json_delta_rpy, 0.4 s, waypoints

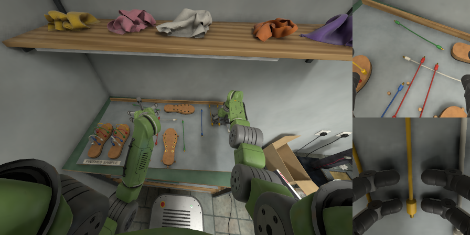R 647 -280 11, 0 10 -100, -10 -99 -10, 21, tips 18 -19 131, 18 18 130, -18 18 130, -18 -18 131. L 517 207 246, 74 35 -57, 43 -90 0, 126, tips 18 74 147, 18 -74 147, -18 -74 147, -18 74 147. Base. Camera 109 4 726, 62 4 -78, 6 -100 0

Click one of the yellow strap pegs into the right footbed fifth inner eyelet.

{"right": {"position": {"x": 0.0, "y": 0.0, "z": -2.0}, "rotation": {"roll": 0.0, "pitch": -0.1, "yaw": 0.0}, "grip": 0.13, "thumb": {"thumb_x": 0.0, "thumb_y": 4.5, "thumb_z": 0.0}, "index": {"index_x": 0.0, "index_y": -3.0, "index_z": 1.0}, "middle": {"middle_x": 0.0, "middle_y": -3.5, "middle_z": 0.9}, "ring": {"ring_x": 0.0, "ring_y": 3.5, "ring_z": 0.0}}, "left": {"position": {"x": -0.1, "y": 0.2, "z": 0.1}}, "base": {"forward": 0.3, "left": -0.2, "turn_left": 0.0}}
